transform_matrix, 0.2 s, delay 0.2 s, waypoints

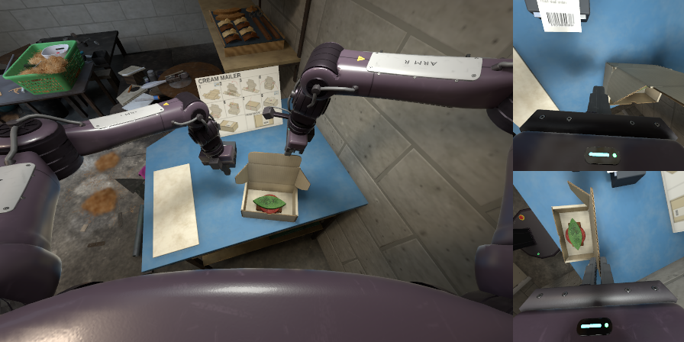R 521 -101 299, 14 9 -99, 99 -11 13, 7. L 521 110 175, -2 -21 -98, -10 -97 21, 0. Base. Head 0 56. Camera 129 1 765, 56 0 -83, 0 -100 0
right matrix: 0.100 0.985 0.138 0.521 0.990 -0.113 0.089 -0.101 0.103 0.128 -0.986 0.299; gripper: 0.007
left matrix: 0.994 -0.104 -0.018 0.521 -0.105 -0.972 -0.209 0.110 0.004 0.210 -0.978 0.175; gripper: 0.000
base: 0.000 0.000 0.000
head: 0.001 0.976

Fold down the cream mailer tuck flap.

right matrix: 0.104 0.988 0.116 0.516 0.989 -0.115 0.096 -0.076 0.109 0.105 -0.989 0.279; gripper: 0.000
left matrix: 0.994 -0.112 -0.013 0.521 -0.112 -0.971 -0.211 0.111 0.011 0.211 -0.977 0.176
head: -0.001 0.976
